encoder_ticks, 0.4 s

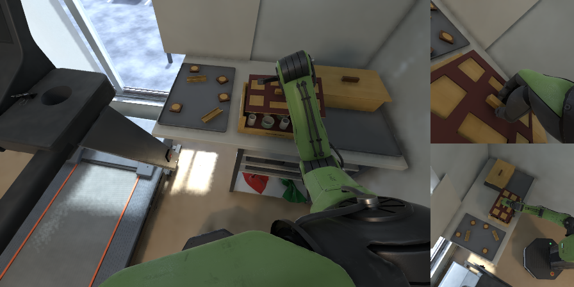R joints 27 30 107 -97 15, 559 -404 152, 0 -31 -95, 90 -41 14, 9, tips 15 35 124, 24 59 125, 6 59 125, -10 43 56. Torso joints 659. Base. Camera 118 -18 600, 52 -14 -84, -26 -97 0
2360,2393,3268,943,2218,9,15,35,124,24,59,125,6,59,125,-10,43,56,659,0,0,2048

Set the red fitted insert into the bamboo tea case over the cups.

2338,2395,3277,966,2236,0,17,51,119,22,50,122,5,51,122,-10,43,56,659,0,0,2048
